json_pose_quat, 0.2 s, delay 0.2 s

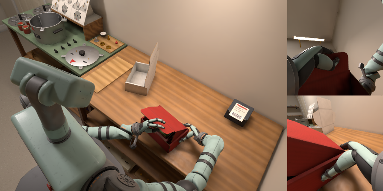R 524 -128 56, -46 61 -64, 79 61 1, 81, tips 13 -10 104, 16 94 102, 3 90 105. L 408 -85 173, 63 -78 -1, -3 -1 -100, 3, tips 23 -49 95, 21 -56 105, 4 -73 105. Base. Camera -45 -400 1005, 47 47 -75, 73 -68 4
{"right": {"position": [0.524, -0.128, 0.056], "rotation": [0.376, -0.395, -0.816, -0.191], "gripper": 0.081, "thumb": [0.013, -0.010, 0.104], "index": [0.016, 0.094, 0.102], "middle": [0.003, 0.090, 0.105]}, "left": {"position": [0.408, -0.085, 0.173], "rotation": [0.224, -0.248, 0.667, -0.666], "gripper": 0.003, "thumb": [0.023, -0.049, 0.095], "index": [0.021, -0.056, 0.105], "middle": [0.004, -0.073, 0.105]}, "base": [0.000, 0.000, 0.000]}

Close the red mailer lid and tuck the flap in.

{"right": {"position": [0.523, -0.128, 0.055], "rotation": [0.377, -0.394, -0.817, -0.190], "gripper": 0.076, "thumb": [0.013, -0.010, 0.103], "index": [0.018, 0.084, 0.106], "middle": [0.004, 0.089, 0.105]}, "left": {"position": [0.430, -0.085, 0.160], "rotation": [0.225, -0.251, 0.670, -0.662], "gripper": 0.000, "thumb": [0.020, -0.065, 0.082], "index": [0.016, -0.031, 0.093]}}
